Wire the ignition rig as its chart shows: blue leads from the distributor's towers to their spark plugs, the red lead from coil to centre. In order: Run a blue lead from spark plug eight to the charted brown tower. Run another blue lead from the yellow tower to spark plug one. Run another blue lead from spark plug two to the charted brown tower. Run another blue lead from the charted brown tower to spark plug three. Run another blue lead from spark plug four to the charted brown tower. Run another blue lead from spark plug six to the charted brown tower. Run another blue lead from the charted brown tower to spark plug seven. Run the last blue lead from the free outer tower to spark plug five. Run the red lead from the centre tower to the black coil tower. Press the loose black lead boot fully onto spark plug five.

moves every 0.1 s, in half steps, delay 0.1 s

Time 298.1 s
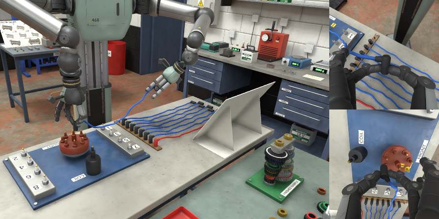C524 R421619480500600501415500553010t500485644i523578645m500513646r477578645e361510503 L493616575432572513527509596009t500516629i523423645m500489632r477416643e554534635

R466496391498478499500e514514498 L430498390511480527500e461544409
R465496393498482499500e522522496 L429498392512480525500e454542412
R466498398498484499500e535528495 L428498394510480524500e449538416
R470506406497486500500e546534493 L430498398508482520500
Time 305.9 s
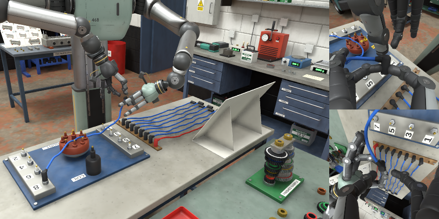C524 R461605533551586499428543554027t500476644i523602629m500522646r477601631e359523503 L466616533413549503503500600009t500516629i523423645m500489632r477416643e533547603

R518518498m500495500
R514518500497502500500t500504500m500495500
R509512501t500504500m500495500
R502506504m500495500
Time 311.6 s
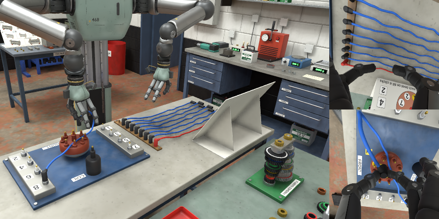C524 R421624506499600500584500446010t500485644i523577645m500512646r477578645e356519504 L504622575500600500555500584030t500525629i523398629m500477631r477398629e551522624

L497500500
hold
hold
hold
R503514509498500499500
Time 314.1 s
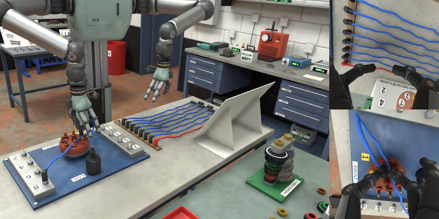C524 R422635507501600498584498446010t500484644i523577645m500512646r477578645e359525503 L506623578501600500555500583030t500525629i523398629m500477631r477398629e553523629

R499494504m500501500 L556526595500508500500
R499472504t500499500 L562530604500508500500e520508621
R501446506500494500500m500500499 L563530605500510500500e511502627
R509430519500464500500t500496500i500505498m500503499r500504498 L563528605498512499500
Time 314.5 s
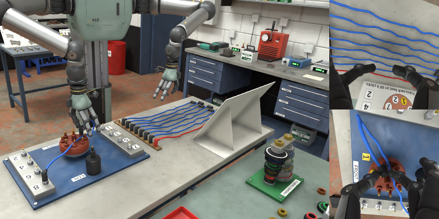C524 R422631508501600498584498446013t500483644i523577645m500514646r477578645e357522504 L518629598500600500560500580030t500525629i523398629m500477631r477398629e557524655

R518430537499434502500t500493500i500515493m500508500r500514492 L563530605498512499500
R527456553500418503500t500494501i500515492m500508501r500517490 L565532609500512500500
R534486560500414503500i500516490e556484493 L566530607500512500500
R534500560500416503500i500511492r500512491e561490494 L563530602501510498500
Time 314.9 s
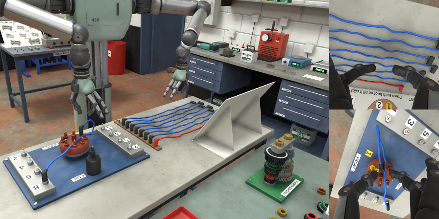C524 R427620516501600498600499493025t500477644i523591638m500520646r477591638e364516503 L533636622500600500567500574030t500525629i523398629m500477631r477398629e552525685

R532502556499416502500i500509493r500509493e561494496 L563530602500510497500
R527502553500416500500i500505495m500501500e554496499 L556538595498508499500
R525500552502416501500i500503497e558492501 L550546586500506500500
R525502552502416501500i500502498r500501499 L542554573501504498500
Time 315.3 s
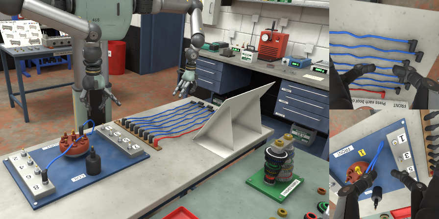C524 R434620527501600498588500548028t500476645i523600631m500522646r477601630e373515502 L545643641500600499571501570030t500525629i523398629m500477631r477398629e545525701

R527502548500416500500 L537558562
R526502547500416500500 L528550547
R524502549500416500500e561492511 L519536533
R523502550500414500500 L507518517
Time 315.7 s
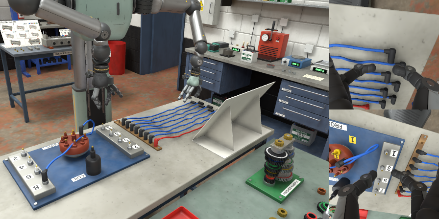C524 R441621539500600499533501594028t500476645i523602629m500522647r477602629e389514504 L554656656500600500573500569030t500525629i523398629m500477631r477398629e544525703

R523500550500416500500 L500504507
R525502552502416501500
R525506552502416501500
R527512553500416500500e566500524
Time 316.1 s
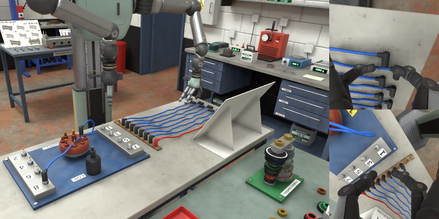C524 R447621550500600499470501595028t500476645i523602629m500522647r477602629e403514507 L555658657500600500573500569030t500525629i523398629m500477631r477398629e544526703

R528522551500416500500e568504528
R526536550501416498500e564518530
R524552546501418498500
R519572540501428498500
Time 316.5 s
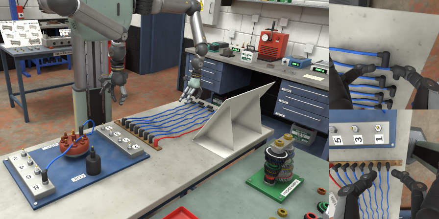C524 R454628561500600500418500558028t500476645i523602629m500522647r477602629e417517514 L555658657500600500573500569030t500525629i523398629m500477631r477398629e544526703

R514584532500446500500
R510576524500470500500
R506558519501488498500
R503530509
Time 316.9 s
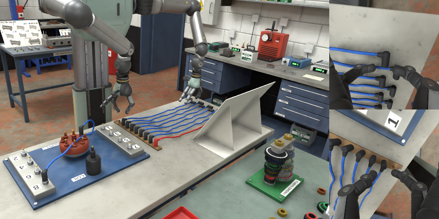C524 R457645568499600500404499527028t500476645i523602629m500522647r477602629e425529519 L555658657500600500573500569030t500525629i523398629m500477631r477398629e544526703

hold
hold
hold
hold
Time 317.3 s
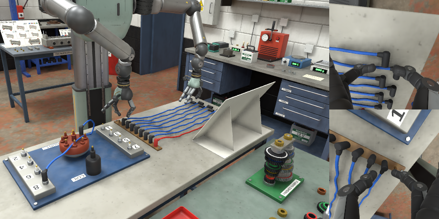C524 R458647568500600500404500526028t500476645i523602629m500522647r477602629e425530519 L555658657500600500573500569030t500525629i523398629m500477631r477398629e544526703

hold
R496500499
L497498498
R496500499
hold
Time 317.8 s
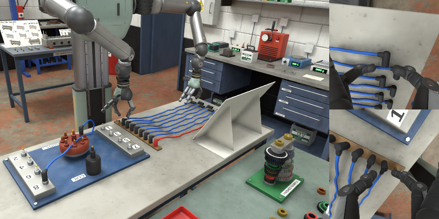C524 R458647568500600500404500527028t500476645i523602629m500522647r477602629e425530519 L555658657500600500573500569030t500525629i523398629m500477631r477398629e544526703

hold
hold
R497512500t500504500m500497500 L500508503500496500500t500497500m500504500
R497526500500498500500t500505500m500495500 L503518502500490500500t500495500m500505500
R497528500500496500500t500505500 L502522501500488500500m500506500
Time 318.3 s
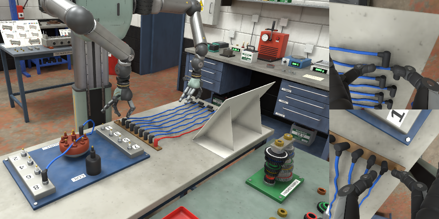C524 R457649568500600500404500527026t500478645i523602629m500521647r477602629e425533520 L555659657500600500571500570028t500524629i523398629m500478631r477398629e545527701

R497524500498496499500t500505500m500495500 L498522499500488500500t500496500m500506500
R496516502t500505500m500495500e509506509 L497516500t500497500m500506500
R497506500t500505500m500495500 L497506500t500497500m500506500
R497502500500500500500t500505500m500495500 Lt500497499m500506499
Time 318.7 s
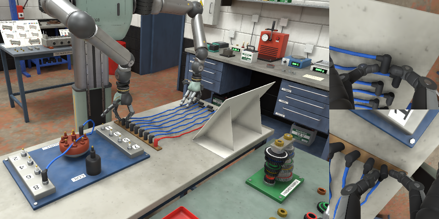C524 R457654568500600500403500524015t500483645i523602629m500516647r477602629e426534521 L556664657500600500566500575016t500519629i523398629m500485631r477398629e547528698

R497500500t500504498m500492497 Lt500496499m500506499
Rt500513494i500496503m500479490r500495504 Lt500496500m500500499
Rt500521489i500494505m500467481r500494505 Lt500499499m500503498r500500501
Rt500523488i500494505m500465479r500494505 Lt500496497i500503502m500509495r500504503
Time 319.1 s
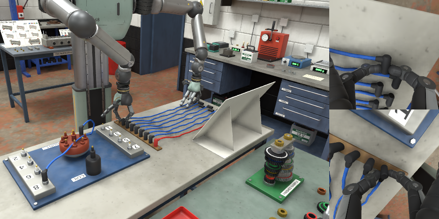C524 R457654568500600500403500524011t500485645i523600631m500514646r477600631e426535521 L555664657500600500566500575011t500517630i523398629m500488631r477398629e547528698

Rt500523488i500494505m500465479r500494505 Lt500493495i500506505m500516491r500506505
Ri500494505r500494505 Lt500492494i500506505m500516490r500509507
R497482500i500493505r500493505 L496476499t500490494i500506505m500517490r500506505
R496460499i500493504r500493504 L495450497i500506505r500504503
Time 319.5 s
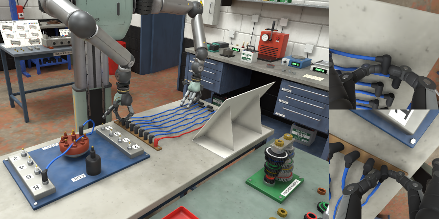C524 R457654568500600500403500524010t500486644i523593637m500513646r477594637e426534521 L555663657500600500566500575010t500517629i523401632m500489630r477407637e546527699

R491436491500496500500i500493504r500496503 L484422481i500506505
R485418487500492500500i500493504r500495503 L468404458i500507505r500501501
R477410477500482500500i500493504r500494503 L458398441502496504500
R471406465500472500500i500493504r500498501 L455396432505494511500
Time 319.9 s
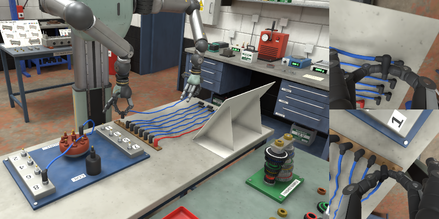C524 R456639566500600500402500520010t500486644i523585642m500513646r477587641e421521516 L551646651500600500566500575010t500517629i523409639m500490631r477410639e542524706

R462418449500462500500r500498501 L450406421508490520500i500504502r500501501
R451436437500456500500i500496502r500497502e431426474 L444420412511484527500
R441456427500452500500 L438440400513480534500i500504502
R437472422502450501500e399470466 L435462398515480538500i500505503
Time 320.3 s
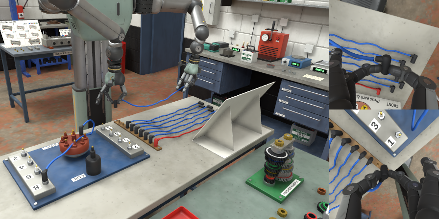C524 R447623554501600499400501490010t500486644i523579645m500513646r477583643e405505509 L540627633485599504558505581009t500517629i523414641m500490631r477412640e549524693

R435482415500446500500r500500499e374504461 L430478390516478540500
R429490414500446500500e368524469 L430490388516476540500
R429494416500448500500r500500499e367530480 L429496392516476540500
R433490414500450500500r500497501e380518494 L431496393515476542500
